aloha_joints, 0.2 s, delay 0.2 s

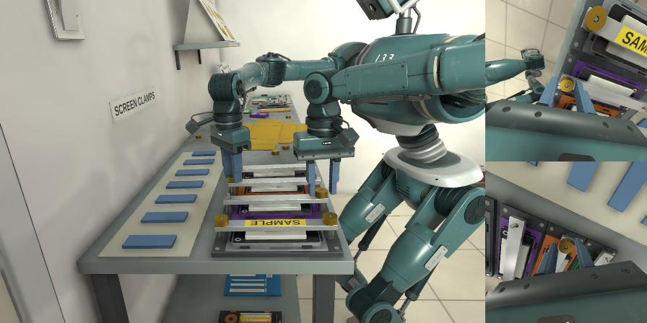R joints 95 -9 -97 49 -81 88 39, 526 85 54, 0 0 -100, 34 -94 0, 33. L joints 114 60 -114 125 -82 80 -38, 365 234 56, 0 -1 -100, 99 -17 0, 33. Torso joints 296. Base. Camera 639 795 343, -18 -92 -34, -97 22 -7
[1.991, 1.050, -1.993, 2.189, -1.429, 1.401, -0.655, 0.30, 1.659, -0.165, -1.686, 0.858, -1.419, 1.536, 0.672, 0.30, 0.296, 0.000, 0.000, 0.000]

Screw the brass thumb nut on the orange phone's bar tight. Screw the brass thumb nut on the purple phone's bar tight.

[2.039, 1.036, -2.048, 2.186, -1.413, 1.376, 0.319, 0.30, 1.646, -0.161, -1.657, 0.862, -1.448, 1.548, -0.301, 0.30, 0.296, 0.000, 0.000, 0.000]
